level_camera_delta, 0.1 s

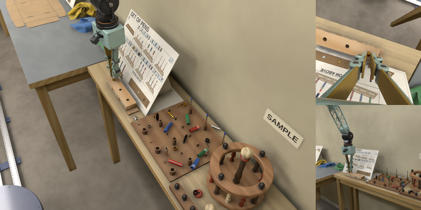R -199 799 1005, 0 100 0, -64 0 77, 11. Camera 869, 0 71 71, 100 0 0

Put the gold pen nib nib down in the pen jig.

R500508500500500500489
